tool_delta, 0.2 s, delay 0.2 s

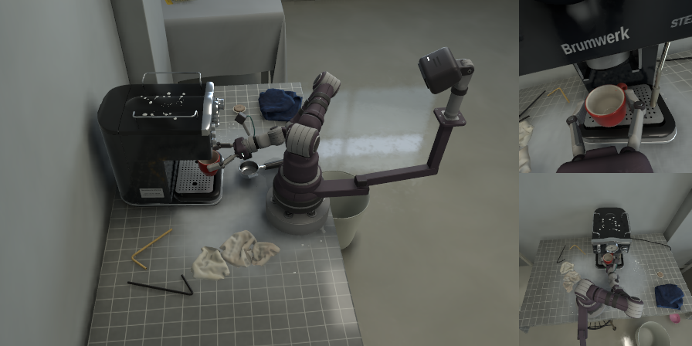R -135 898 951, -94 30 -14, -15 0 99, 60. Camera 1001, 0 71 71, 100 0 0

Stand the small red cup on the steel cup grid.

R496507533495500502480
